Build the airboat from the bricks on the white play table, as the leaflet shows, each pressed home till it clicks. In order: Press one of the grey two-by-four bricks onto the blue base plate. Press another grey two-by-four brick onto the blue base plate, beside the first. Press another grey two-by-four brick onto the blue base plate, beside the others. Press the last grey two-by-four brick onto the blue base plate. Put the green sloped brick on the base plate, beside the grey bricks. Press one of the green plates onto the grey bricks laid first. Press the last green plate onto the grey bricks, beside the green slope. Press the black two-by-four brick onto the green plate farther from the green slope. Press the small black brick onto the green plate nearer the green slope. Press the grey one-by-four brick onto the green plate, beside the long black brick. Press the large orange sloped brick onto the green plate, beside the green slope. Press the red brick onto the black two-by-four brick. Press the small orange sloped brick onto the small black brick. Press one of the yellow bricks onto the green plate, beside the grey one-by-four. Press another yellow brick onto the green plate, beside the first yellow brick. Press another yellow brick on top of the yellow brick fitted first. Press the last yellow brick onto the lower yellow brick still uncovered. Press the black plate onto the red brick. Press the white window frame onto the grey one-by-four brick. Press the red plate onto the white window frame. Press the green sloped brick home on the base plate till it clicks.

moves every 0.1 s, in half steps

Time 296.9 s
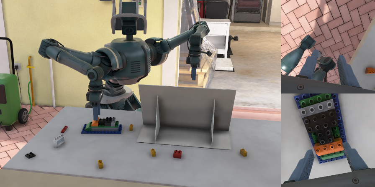C519 R448664644500600500496500400060e387588681 L576641728500600500494500400040e596581800

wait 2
R500502500
R496508500500496500500
R494514500500494500500
R496514498500496498500
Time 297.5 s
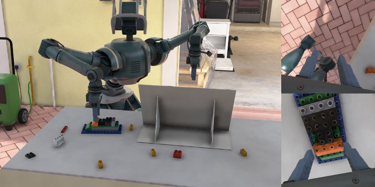C519 R448666644500600500499500400062e387588681 L576641728500600500494500400040e596582800

R498512500500498500500
R500508500
R500504500
hold
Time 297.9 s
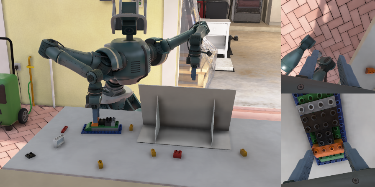C519 R447667644500600500499500400062e387588681 L576641728500600500494500400040e596582800

R500502500500500500460
R500500500500500500460
R500500500500500500460
R500500500500500500490
R500502500500500500490
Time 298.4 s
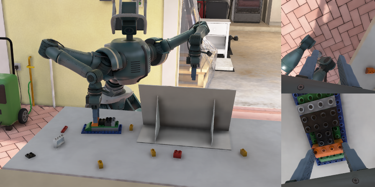C519 R447668644500600500499500400057e387588681 L576641728500600500494500400040e596582800

R500508500500500500490e498508498
R500518500
R500528500
R500536500
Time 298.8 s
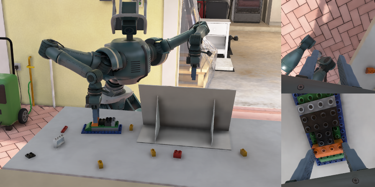C519 R447668644500600499499499400057e387589681 L576641728500600500494500400040e596582800

R500538500
R500536500
R500524500
R500512500
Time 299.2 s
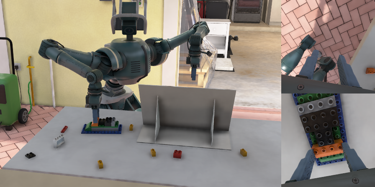C519 R447668644500600500499500400057e387589681 L576641728500600500494500400040e596582800

R500504500
R500496500
R500494500
hold
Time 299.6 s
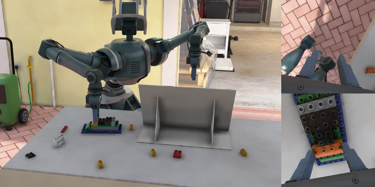C519 R447667644500600500499500400057e387589681 L576641728500600500494500400040e596582800

hold
hold
R500502500
R500502500500500498510
R500502500500500498509
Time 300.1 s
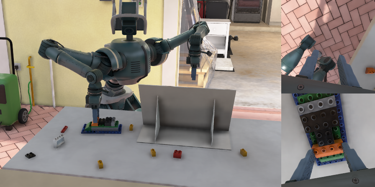C519 R447667644500600500499500400061e387589681 L576641728500600500494500400040e596582800

R500500500500500500500
hold
R502498498
R512482492500500496500
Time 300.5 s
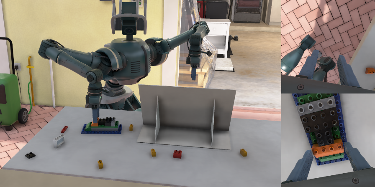C519 R448667644500600500499500400066e387589681 L576641728500600500494500400040e596582800

R526468484498502492500
R552468465496504488500
R575480449496506486482
R587492439498508484500
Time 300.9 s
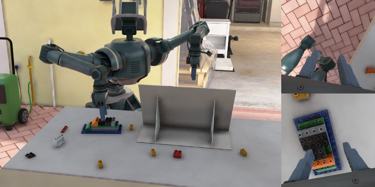C519 R460661636509600497496498400056e389593674 L576641728500600500494500400040e596582800

R587498439498508482500
R589498437496506482500
R591500437496506482500
R591500437496508482500
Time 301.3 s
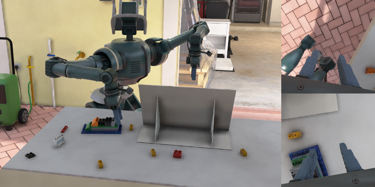C519 R479661622522597495491497400048e398607658 L576641728500600500494500400040e596582800

R589500439496508482500
R589500439496506482500
R589500437496506482500e566562457
R589500437496506482500e570550463
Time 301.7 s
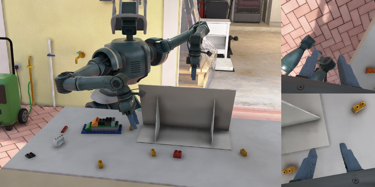C519 R498660609534594492485496401048e412622647 L576641728500600500494500400040e596582800

R591498437496506482500e576546467
R589500437496506482500e578546473
R589500437496506482500
R589500437496506482500
